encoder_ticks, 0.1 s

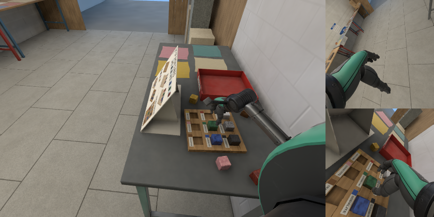R joints -14 40 17 113 24 -70 30, 413 -460 92, 0 -3 -100, 90 -45 1, 55, tips 15 12 124, 24 81 125, 7 82 125, -10 40 66, -22 39 59. L joints 18 58 22 112 62 -98 7, 430 444 352, 0 0 -100, -100 0 0, 96, tips 15 12 123, 21 -106 124, 4 -106 125, -13 -107 122, -28 -104 102. Torso joints 351. Base. Head -25 42. Camera 90 -35 593, 65 -31 -69, -42 -91 1
1888,2501,2244,3334,2318,1252,2387,55,15,12,124,24,81,125,7,82,125,-10,40,66,-22,39,59,2247,2713,2301,3317,2753,931,2133,96,15,12,123,21,-106,124,4,-106,125,-13,-107,122,-28,-104,102,351,0,0,2048,1763,2526

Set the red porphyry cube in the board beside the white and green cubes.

1919,2428,2269,3335,2286,1224,2319,55,15,12,124,24,82,125,7,82,125,-10,40,66,-21,39,59,2247,2713,2301,3317,2753,931,2133,96,15,12,123,21,-106,124,4,-106,125,-13,-107,122,-28,-104,102,351,0,0,2048,1763,2526
